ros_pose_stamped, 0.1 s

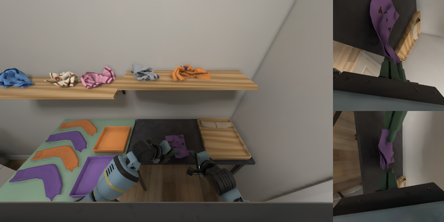R 401 -137 110, 78 28 -56, 53 18 83, 3. L 407 -45 113, 31 -70 -65, 26 -59 76, 3. Base. Head 0 42. Camera 111 0 679, 74 0 -67, 0 -100 0
right_pose: {position: {x: 0.4011, y: -0.1373, z: 0.1098}, orientation: {x: 0.513, y: 0.719, z: 0.386, w: 0.267}}
right_gripper: {position: 0.0028}
left_pose: {position: {x: 0.4067, y: -0.0446, z: 0.1127}, orientation: {x: 0.887, y: 0.188, z: 0.090, w: 0.411}}
left_gripper: {position: 0.0028}
base: {forward: 0.0000, left: 0.0000, turn_left: 0.000}
head: {pan: 0.001, tilt: 0.733}

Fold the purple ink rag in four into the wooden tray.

right_pose: {position: {x: 0.4138, y: -0.1429, z: 0.1406}, orientation: {x: 0.522, y: 0.708, z: 0.386, w: 0.279}}
right_gripper: {position: 0.0038}
left_pose: {position: {x: 0.4193, y: -0.0507, z: 0.1436}, orientation: {x: 0.882, y: 0.202, z: 0.100, w: 0.414}}
left_gripper: {position: 0.0038}
